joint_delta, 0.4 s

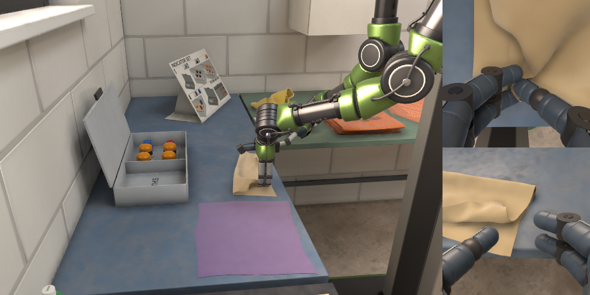R joints 65 -12 64 59 -97 -26, 360 -315 48, 89 12 -44, 13 -99 0, 31, tips 0 -24 145, 12 23 146, -12 24 147. L joints -31 12 59 42 -59 96, 439 -65 26, 0 0 -100, -9 -100 0, 0, tips 0 7 146, 12 -3 147, -12 -3 147. Torso joints 818. Base. Camera 645 933 594, -7 -91 -41, -100 8 -1

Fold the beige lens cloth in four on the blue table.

R506490525489494516499t500499500i500499500m500500500 L500500500500500500501t500473483i500522487m500522487 B500500500
